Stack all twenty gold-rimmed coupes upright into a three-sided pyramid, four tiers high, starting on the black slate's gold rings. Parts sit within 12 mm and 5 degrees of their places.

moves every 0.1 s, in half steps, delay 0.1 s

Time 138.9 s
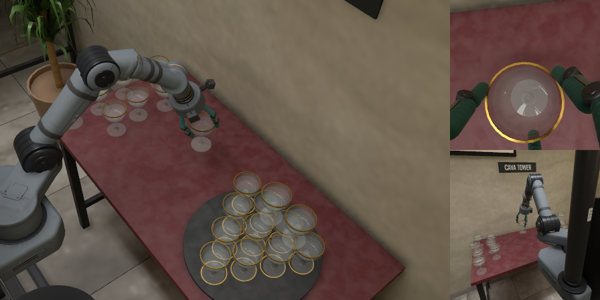C548 R505799541530591530594479472090e436706495

R538476397
R538476397500504500500
R538476397500504500500
R536478395498504502500
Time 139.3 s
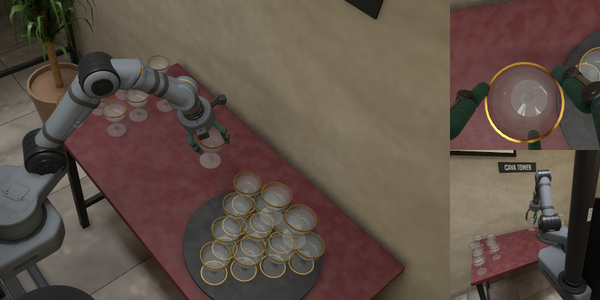C548 R513794518530591529593479469090e439702483

R538476397500504500500
R538476397500506500500
R536476397
R538476399500504500500
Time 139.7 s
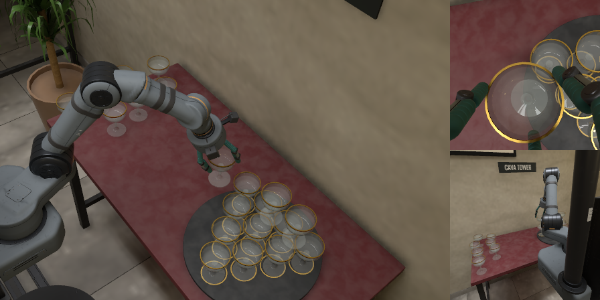C548 R519790499531591528592479467090e442700474

R538476397500506500500
R538476397
R538476397500504500500
R538478397500504500500
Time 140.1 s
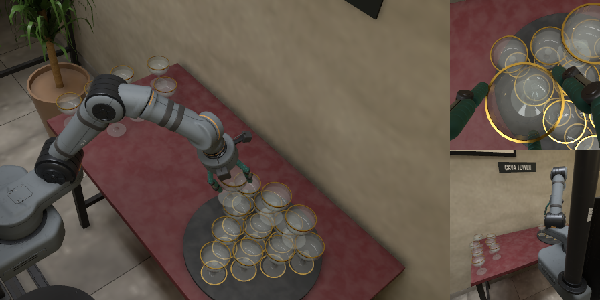C548 R528784473531591527591480464090e449700460

R538478399500504500500
R540480398500504498500
R544486400500504498500
R551502414500504500500
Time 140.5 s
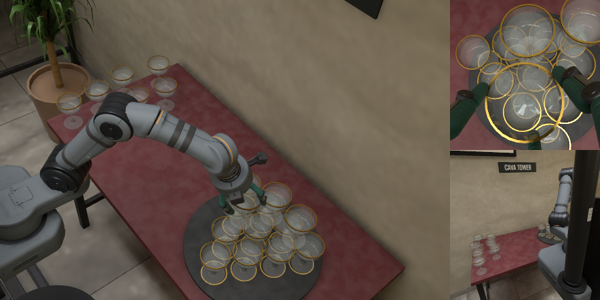C548 R536780454532591526590479462090e455701450

R556526446
R551542478500502498500
R536540505
R520526513
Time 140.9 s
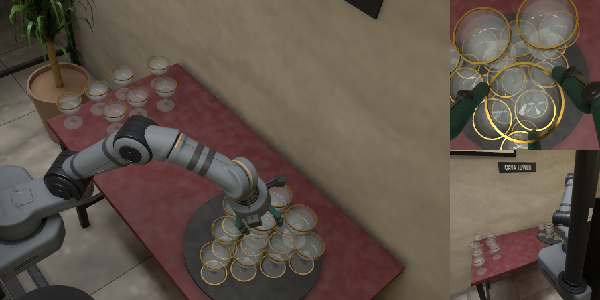C548 R547787444532591526590480460090e468710441

R508512512
hold
hold
hold
R506510506
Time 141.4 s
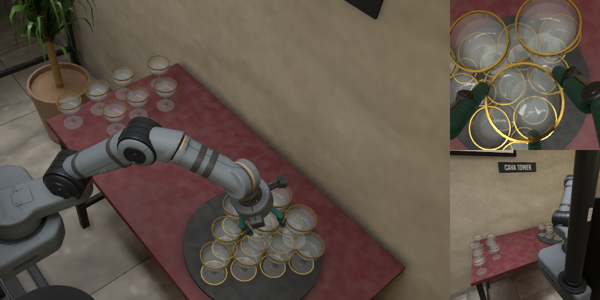C548 R548788445533591526589479460090e468711441

R512522510
R512524510500500498500
R508520506
R502512502
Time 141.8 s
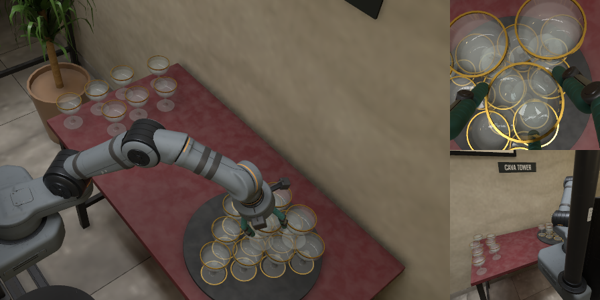C548 R550793447533591526589479460090e470713442

R500508502
R500506500
hold
hold
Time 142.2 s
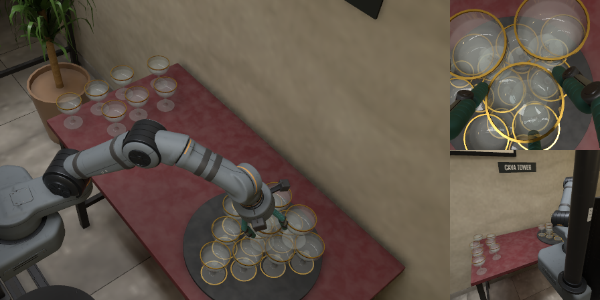C548 R551794447534591526589479460090e471714442

R500502500498500500510
R500502500498500500509
hold
hold
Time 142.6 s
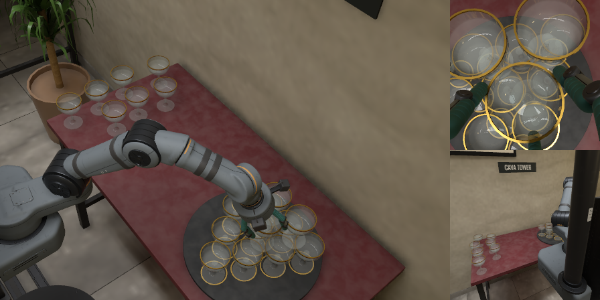C548 R551794447534591525589478460098e471714442

R494488496
R488468490
R472448493
R454436504
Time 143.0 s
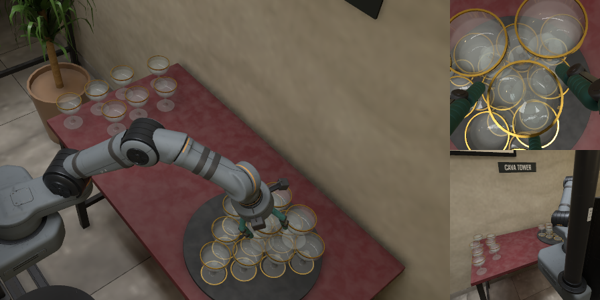C548 R549791446534591525589478460099e469712442

R437444526500498502500
R424470553500496502500
R421496571498494504500e432470557
R421512581498494504500
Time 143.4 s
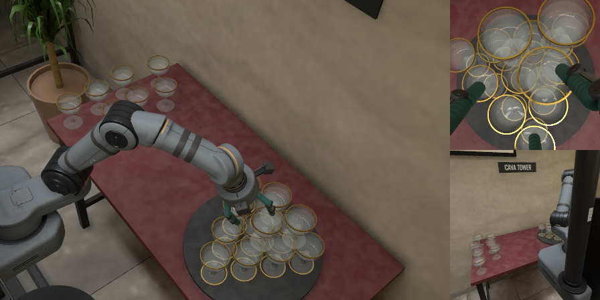C548 R537781451534591526589478461099e456702448

R423520583498492504500
R425522581498492506500
R425520579496492506500
R425520581496492504500
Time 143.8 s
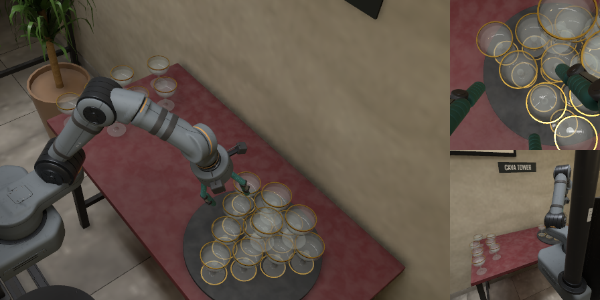C548 R519785471530592526592480466099e440697462

R425520583496492504500
R425520581498492504500
R427520579498492504500
R427520579498492504500
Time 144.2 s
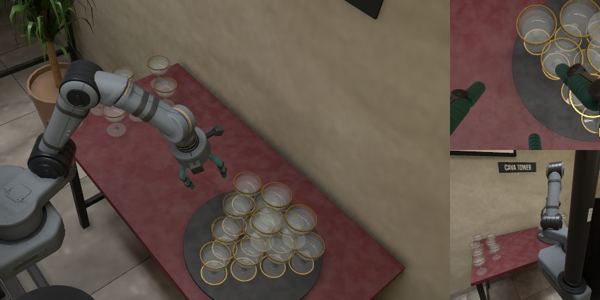C548 R505789487527593526594480471099e432695469

R425520581496492504500
R425522581496492504500
R425520581498492502500
R427520581498492502500
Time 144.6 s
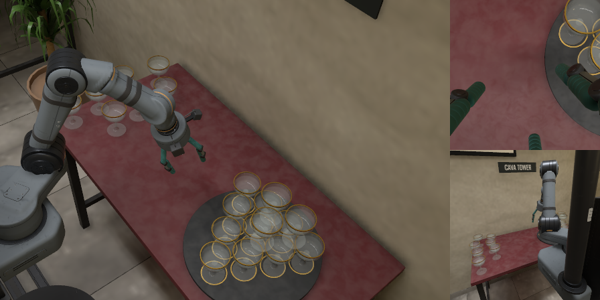C548 R489793504524594525596482477099e422694477

R425520581498492502500
R425520581498494504500
R427520581498494504500
R427520581498492502500
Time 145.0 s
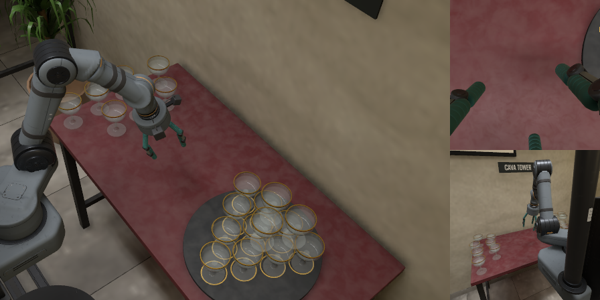C548 R471798524520595525597484482099e412694487

R425520581498492502500
R425520581498492502500
R427520581498492502500
R427520581498492502500
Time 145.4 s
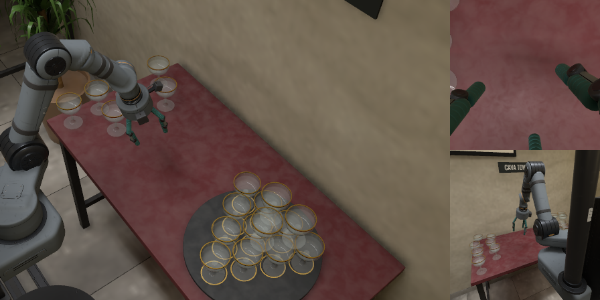C548 R457802539518595524598485488099e407696494

R425520581498492502500
R425520581498492502500
R425520579498492502500
R427520579498494500500
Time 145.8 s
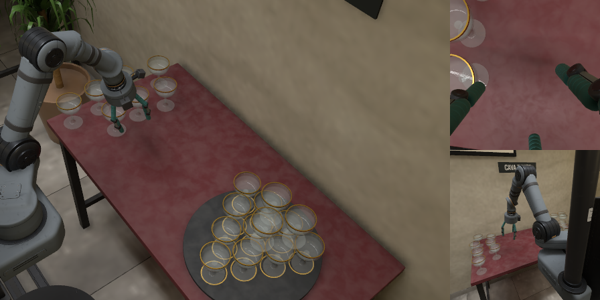C548 R441807557515596522599486494099e401700505

R431520577500496500500
R435518570
R448514556502498500500
R461510541
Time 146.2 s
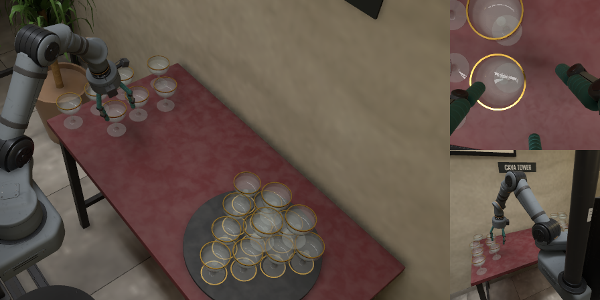C548 R425811575514597521599487497099e393707517

R477506525
R492502510
hold
hold
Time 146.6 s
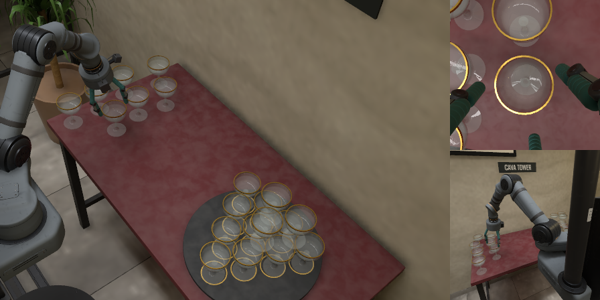C548 R421813580514597522599487497099e392708519

hold
R502524506500500500503
R506546510
R508554512
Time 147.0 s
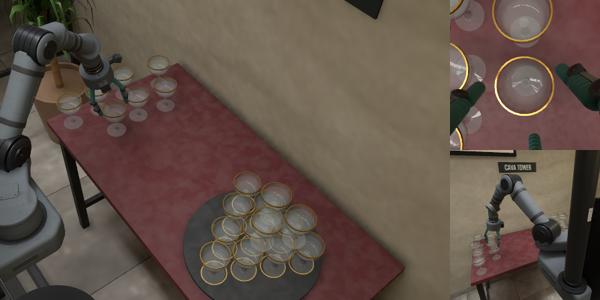C548 R422816580514597522599487497102e393711522

R508544512
R504532508
R502522504
hold
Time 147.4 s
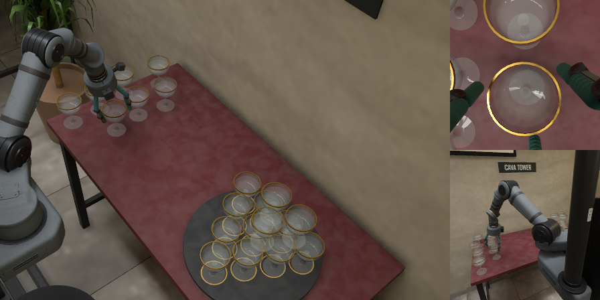C548 R423824582514597522599487497102e395716525

R500502500
hold
hold
R500500500500500500475
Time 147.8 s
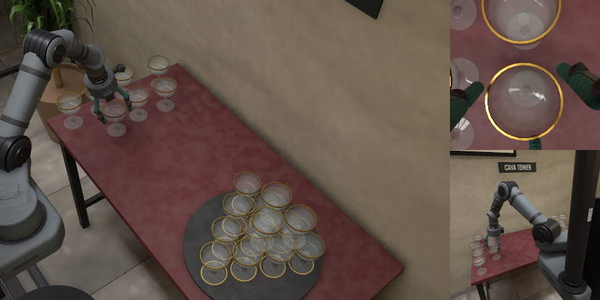C548 R423825582514597522599487497102e395716525

hold
hold
hold
hold
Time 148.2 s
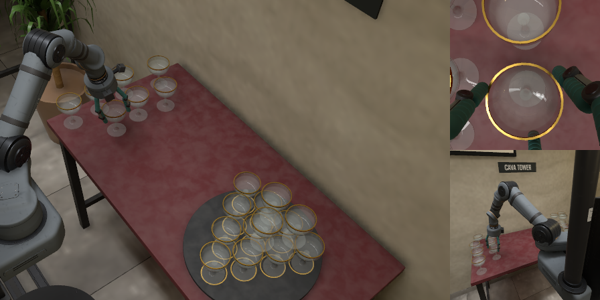C548 R423825582514597522599487497090e395716525

hold
hold
hold
R502498500
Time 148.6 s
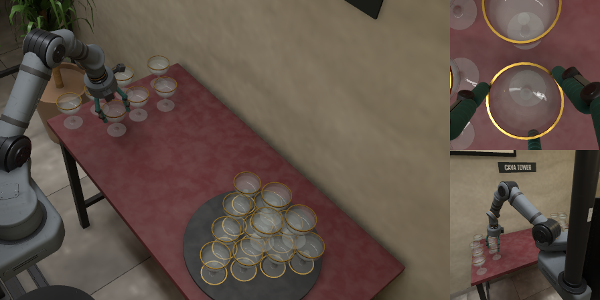C548 R423825582513597522599487497089e395716525

R502478500
R504452498
R523434481
R547432462
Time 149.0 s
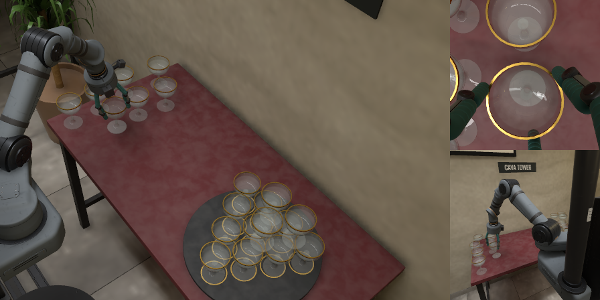C548 R424818582514597522599487497089e394713523

R570444445500502502500
R580458435
R586470431498504500500
R586476431498506500500
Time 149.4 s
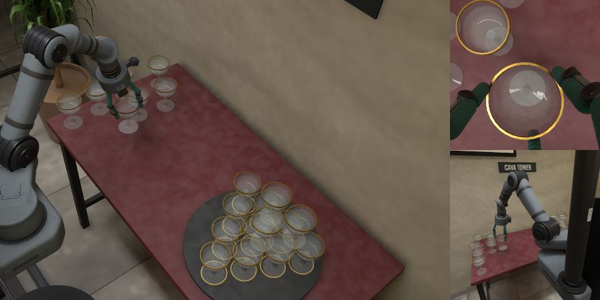C548 R441807568514597522599487496089e403703511

R588478431500506500500
R588478431500504500500
R585476429498506500500
R585476429498506500500
